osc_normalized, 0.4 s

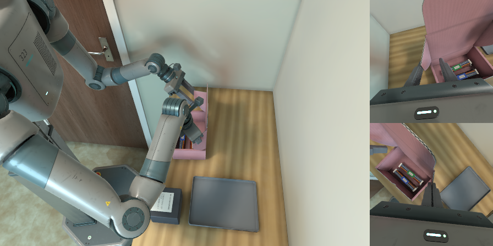R 582 -77 962, 29 15 -95, 44 -90 -1, 2. L 607 164 934, 64 -27 -72, -38 -92 1, 53. Base. Camera 513 -639 1794, 3 62 -78, 99 -11 -5

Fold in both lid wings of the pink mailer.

[-0.025, 0.080, -0.002, -0.015, -0.015, -0.458, 1.00, -0.034, -0.025, -0.002, 0.003, -0.029, 0.187, 0.56, 0.000, 0.000, 0.000]
